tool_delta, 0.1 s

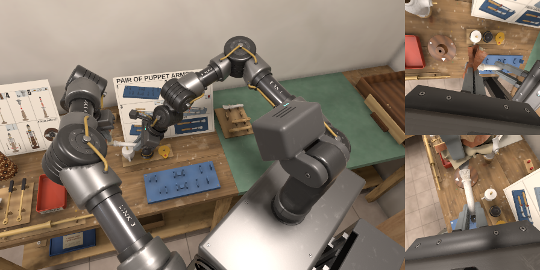R -198 830 573, -59 81 -2, -9 -5 99, 14. L -289 774 561, 16 99 7, 98 -16 8, 2. Base. Camera 1047, 4 80 60, 100 -5 0

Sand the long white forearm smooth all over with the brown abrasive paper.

R500500500500500500486 L499502502501501500498 B500500500
